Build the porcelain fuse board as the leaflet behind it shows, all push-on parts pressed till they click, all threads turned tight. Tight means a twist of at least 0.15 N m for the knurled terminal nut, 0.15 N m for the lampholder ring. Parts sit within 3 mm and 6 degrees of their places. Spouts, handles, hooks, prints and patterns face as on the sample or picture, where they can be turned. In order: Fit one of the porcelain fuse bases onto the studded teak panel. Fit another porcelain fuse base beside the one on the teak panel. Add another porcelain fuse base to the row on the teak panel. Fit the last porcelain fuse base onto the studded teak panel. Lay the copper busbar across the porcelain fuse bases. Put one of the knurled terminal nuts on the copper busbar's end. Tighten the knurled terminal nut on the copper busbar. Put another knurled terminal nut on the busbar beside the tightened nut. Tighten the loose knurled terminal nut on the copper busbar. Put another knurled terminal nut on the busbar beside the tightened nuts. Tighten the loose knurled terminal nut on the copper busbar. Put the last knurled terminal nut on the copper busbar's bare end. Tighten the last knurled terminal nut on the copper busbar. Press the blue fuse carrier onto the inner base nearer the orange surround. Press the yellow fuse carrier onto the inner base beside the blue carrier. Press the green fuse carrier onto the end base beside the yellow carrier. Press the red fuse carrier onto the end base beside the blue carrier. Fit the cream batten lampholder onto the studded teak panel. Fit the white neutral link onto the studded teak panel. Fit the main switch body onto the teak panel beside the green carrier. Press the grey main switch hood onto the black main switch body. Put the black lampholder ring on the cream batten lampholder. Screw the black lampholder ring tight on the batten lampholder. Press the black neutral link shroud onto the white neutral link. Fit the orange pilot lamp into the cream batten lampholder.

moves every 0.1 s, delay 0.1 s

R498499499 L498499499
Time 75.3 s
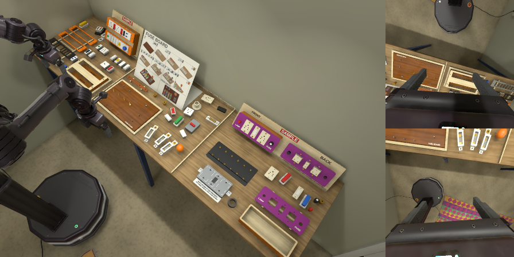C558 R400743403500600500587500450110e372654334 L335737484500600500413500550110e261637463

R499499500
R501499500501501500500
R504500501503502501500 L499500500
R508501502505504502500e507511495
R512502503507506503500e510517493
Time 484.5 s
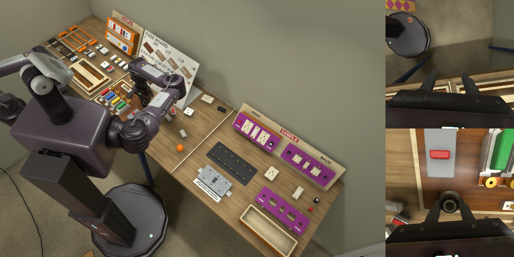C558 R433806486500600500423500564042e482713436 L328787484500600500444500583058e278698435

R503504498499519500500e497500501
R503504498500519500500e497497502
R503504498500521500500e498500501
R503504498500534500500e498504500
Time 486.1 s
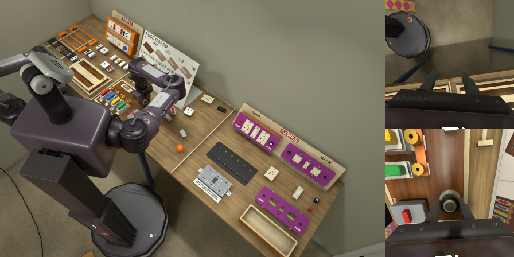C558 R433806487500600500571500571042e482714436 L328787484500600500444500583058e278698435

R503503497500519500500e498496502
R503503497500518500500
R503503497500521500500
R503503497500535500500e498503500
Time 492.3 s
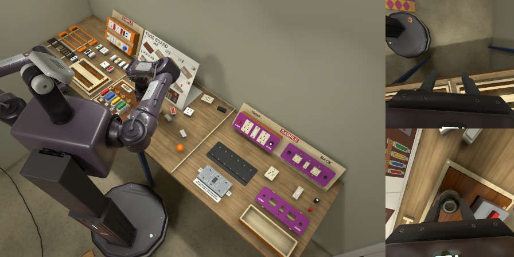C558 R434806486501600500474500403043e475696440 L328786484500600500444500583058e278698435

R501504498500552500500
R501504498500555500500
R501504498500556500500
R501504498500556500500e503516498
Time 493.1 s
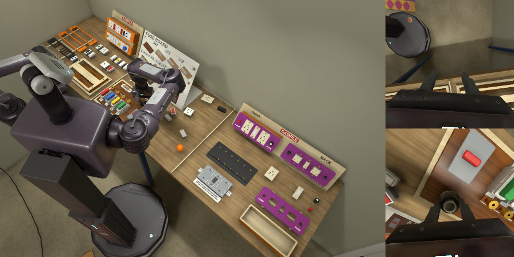C558 R433806486499600499404500526043e481708437 L328786484500600500444500583058e278698435

R503504498500523499500
R503504498500520499500
R503504498500519500500
R503504498500519500500
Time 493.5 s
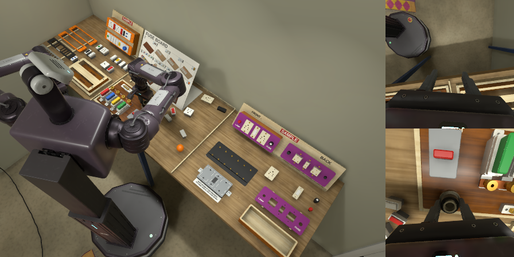C558 R433806486499600500419500558043e481710437 L328787484500600500444500583058e278698435

R503504498500527499500
R503504498500542499500
R504504498499552500500e499509499
R504504498499556500500e498504500
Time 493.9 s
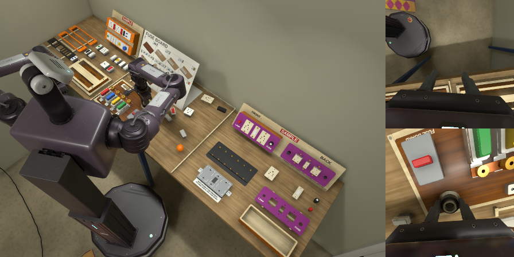C558 R433806486499600500456499590043e482714436 L328787484500600500444500583058e278698435

R504504497500556499500e497503501
R504504497499556500500e498504500
R504503497499556500500e497503501
R504503496499556500500e498502501
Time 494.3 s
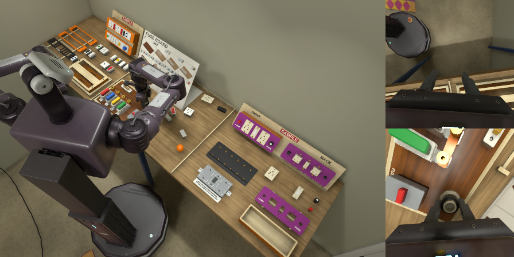C558 R433806487499600501537500593043e482714436 L328787484500600500444500583058e278698435

R504503496499556500500e498502501
R504503496499556500500e498499501
R503503496499556500500e497502501
R503503495499556500500e498509499
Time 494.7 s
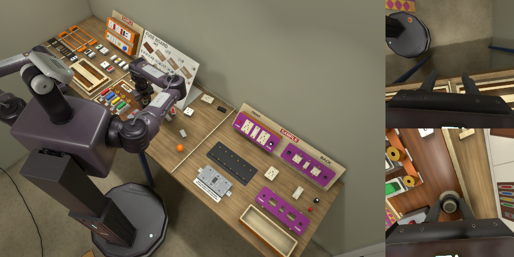C558 R433807487500600501594500535043e482714436 L328787484500600500444500583058e278698434

R503502496499544500510e498508499
R502500496499522500507e497501501
hold
hold
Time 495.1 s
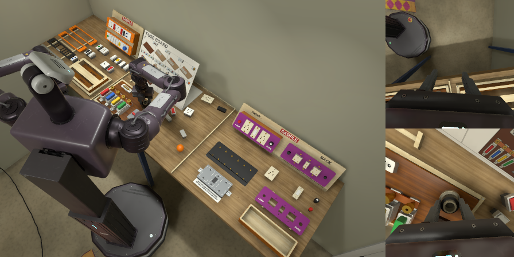C558 R433807487500600501599500485043e482715436 L328787484500600500444500583058e278698434

hold
hold
R501499499
hold
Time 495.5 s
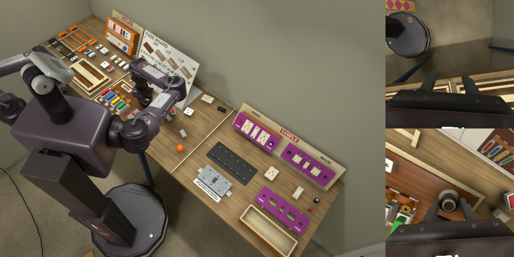C558 R434807486500600500599500485050e482715435 L329786484500600500444500583058e278698434

hold
hold
R501499498500475500500
R501499498500450500500
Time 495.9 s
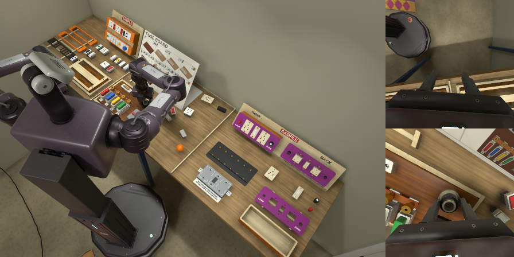C558 R434807486500600500599500485050e482715436 L328787484500600500444500583058e278698434

R500499499500442501500e496486504
R501499499500441500500
R501499499500440500500
R500500498500441500500e494487504
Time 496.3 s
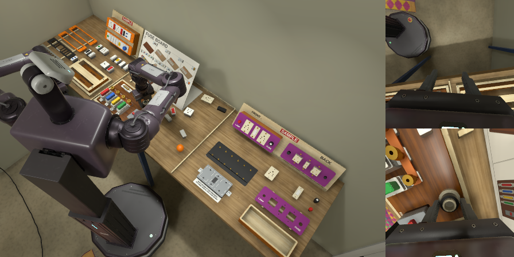C558 R434807486500600500571500570050e481708437 L328787484500600500444500583058e278698434

R500499499500441500500
R501499499500440500500e491483504
R502499499500440501500
R501499498500441501500
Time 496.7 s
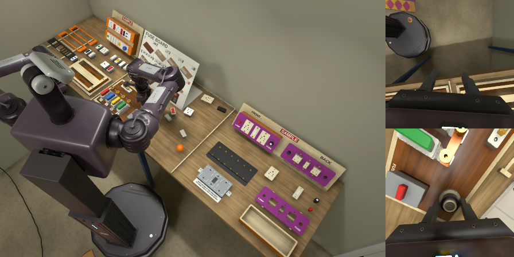C558 R434807486500600500489500599050e478701439 L328786484500600500444500583058e278698434

R500500498501441500500
R501500499501441500500e487483504
R501499499500441500500
R501498499500441500500e493493502
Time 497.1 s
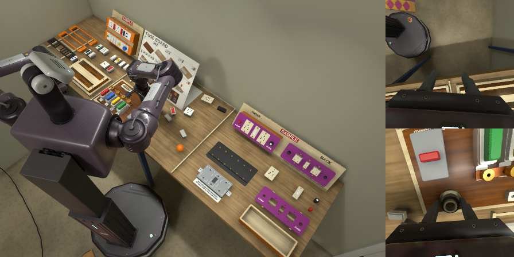C558 R434807486500600500422500563050e476696440 L328787484500600500444500583058e278698434

R501499498500441500500e497500501
R501500498500441500500e498503501
R501500499500441500500e498502501
R501499499500441501500e497501501
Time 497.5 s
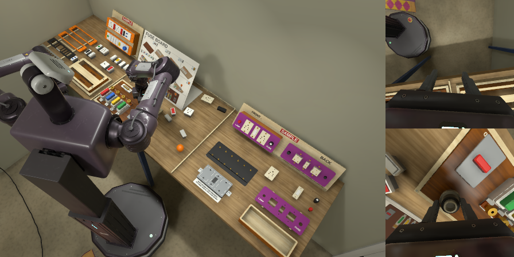C558 R433807486500600499405500468050e474693440 L328787484500600500444500583058e278698434

R501499499500440501500e497501501
R500499499500440500500e497500501
R501499499501441500500e497502501
R501499498500445500500e497500501
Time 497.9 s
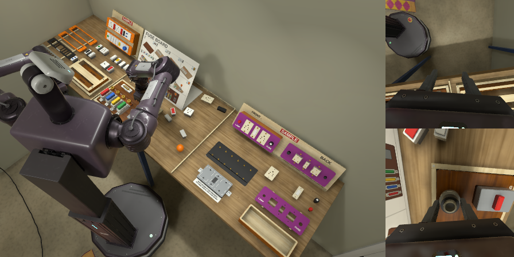C558 R434807486501600500467500406050e474693440 L328787484500600500444500583058e278698434

R501499499500466500500
R501500499500488500500
hold
hold
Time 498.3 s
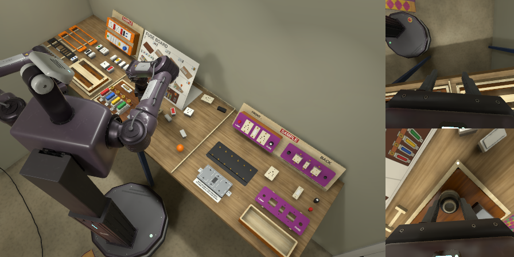C558 R434807486501600500508500400050e473692440 L328787484500600500444500583058e278698434

R500499498500500500460
R500499498500500500460
R500499499500500500460
hold
R501499499500500501460
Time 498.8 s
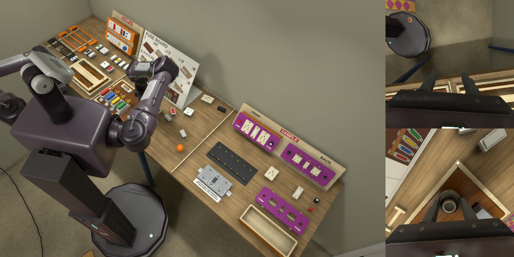C558 R433807487501600500508500400043e473692440 L328787484500600500444500583058e278698434

R501500498500500501490
R501500498501500500490
R501500498501500500490
R501500498500502500500
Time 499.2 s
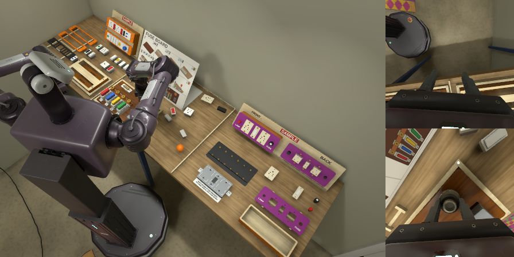C558 R433807487500600500508500400042e473692440 L328787484500600500444500583058e278698434

R501502497500508500500e503510500
R501504497500517500500
R501504497500533500500
R501505497500547500500
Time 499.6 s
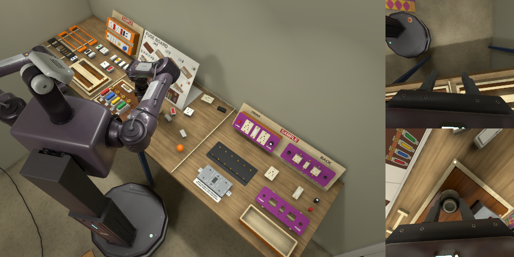C558 R433807486501600500489500401042e475696440 L328787484500600500444500583058e278698434

R501504497500553500500
R502504497500555500500
R502504497500555500500
R502504497500555500500
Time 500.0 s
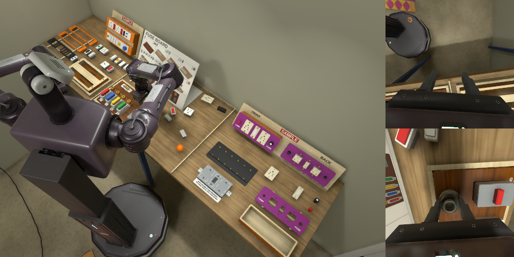C558 R433807486500600500421500438042e479703438 L328787484500600500444500583058e278698435

R502504497500555500500e502514498
R502504498500555500500e501513498
R502504498500555500500
R502504498500555500500
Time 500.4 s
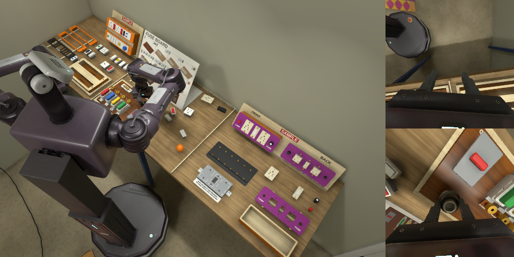C558 R433807486500600500401500515042e481708437 L328787484500600500444500583058e278698435

R503504498499554500500
R503504497499555500500
R503504497500555499500e500511498
R503504497499555499500e497508500
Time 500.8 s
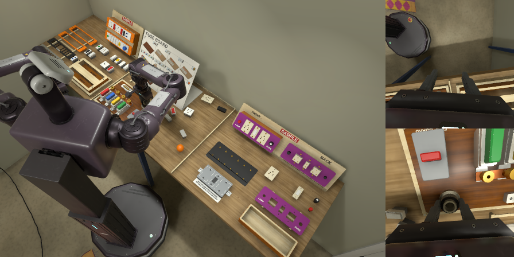C558 R433807486499600500443499582042e482714436 L328787484500600500444500583058e278698435

R503504497499555500500e497503501
R503504497499555500500e497502501
R503504497499555500500e497502501
R503503497499555500500e498503500
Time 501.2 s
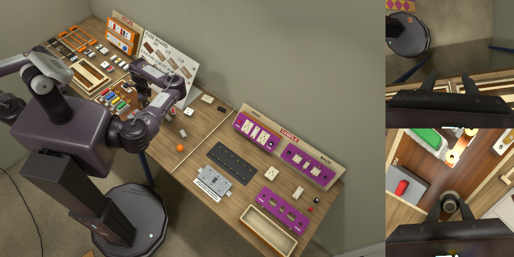C558 R433807487499600501521500598042e482714436 L328787484500600500444500583058e278698435

R503503496499555500500e497502501
R503503496499555500500e498504500
R503503496499555500500e497503501
R503503496499555500500e497501501
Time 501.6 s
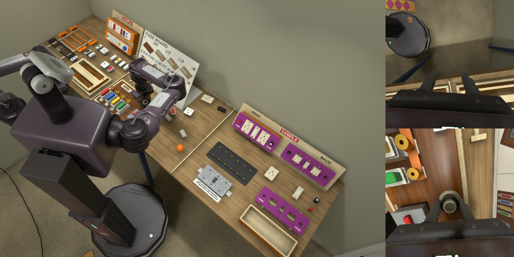C558 R433807487500600501586500551042e482714436 L328787484500600500444500583058e278698435

R503503496499554500500e497501501
R503503496500551500510e498506500
R502501496500532500507
R502500497499512501500
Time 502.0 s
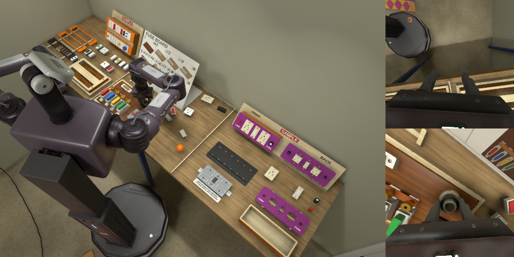C558 R433807487501600501598500479042e482715436 L328787484500600500444500583058e278698434

hold
hold
hold
R500499499
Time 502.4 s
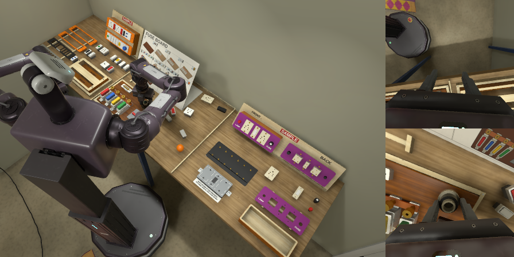C558 R434807486500600500597500474049e482716435 L329786484500600500444500583058e278698434

hold
hold
hold
R501499498501475500500
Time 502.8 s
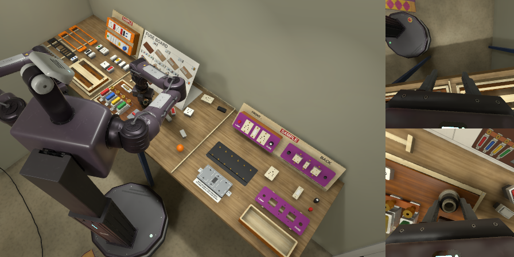C558 R434807486500600500597500474049e482716435 L328787484500600500444500583058e278698434

R501499498501450500500
R501499499500441500500e495486505
R500499499500441500500
R500499499500441500500
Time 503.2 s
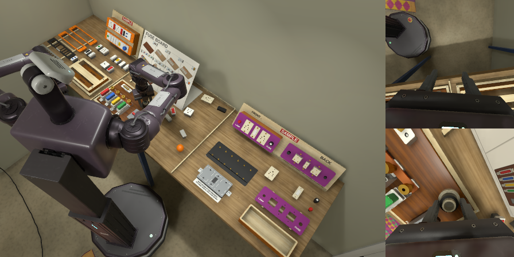C558 R433807486500600500585500553049e482710437 L328787484500600500444500583058e278698434

R501500498500441500500e493485505
R501499499500441500500
R501499499501441500500
R501499499501440500500
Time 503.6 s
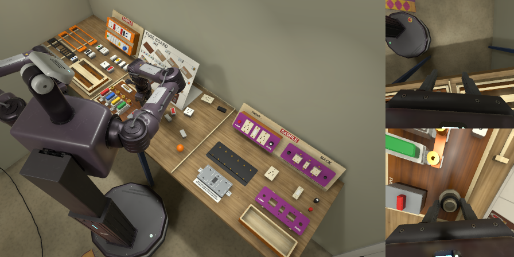C558 R433807486500600500512500599049e480704438 L328787484500600500444500583058e278698434

R501499498500440500500e490483505
R500499498500441500500
R501499499500441500500
R501499499500441500500
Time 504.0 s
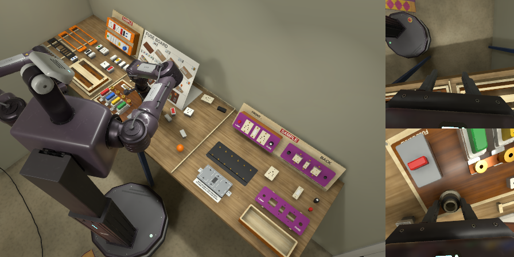C558 R434807486500600499430500571049e476697440 L328787484500600500444500583058e278698434

R501499499500441500500
R501500498500441500500e493496502
R501500498500440501500e497501501
R501500498500441501500e500501500
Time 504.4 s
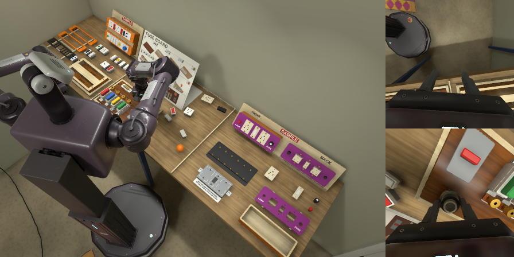C558 R434807486500600499401500490049e474693440 L328787484500600500444500583058e278698434

R501499499501441500500e500502500
R501499499501441500500e498504501
R501499499500440500500e498501501
R501499499500441500500e498502501
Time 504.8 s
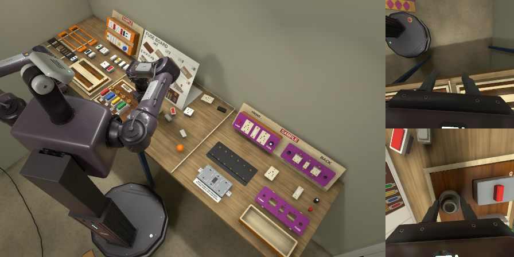C558 R434807486500600500446500416049e474693440 L328786484500600500444500583058e278698434

R500499499500445500500e497501501
R501499499500465500500
hold
hold
